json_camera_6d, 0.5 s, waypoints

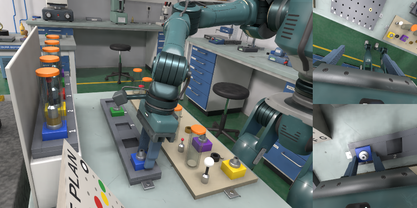R -24 120 504, -24 91 35, -37 -42 83, 39. L 331 -37 272, -8 90 42, -51 -40 76, 110. Base. Camera 1213, 8 -90 -42
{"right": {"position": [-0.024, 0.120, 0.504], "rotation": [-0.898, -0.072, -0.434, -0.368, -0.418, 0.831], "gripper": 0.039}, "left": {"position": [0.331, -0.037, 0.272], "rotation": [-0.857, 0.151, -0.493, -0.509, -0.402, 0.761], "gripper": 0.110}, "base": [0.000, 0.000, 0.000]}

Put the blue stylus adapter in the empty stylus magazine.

{"right": {"position": [-0.024, 0.123, 0.505], "rotation": [-0.898, -0.073, -0.434, -0.368, -0.418, 0.831], "gripper": 0.052}, "left": {"position": [0.332, -0.037, 0.272], "rotation": [-0.857, 0.150, -0.493, -0.509, -0.402, 0.761], "gripper": 0.110}, "base": [0.000, 0.000, 0.000]}
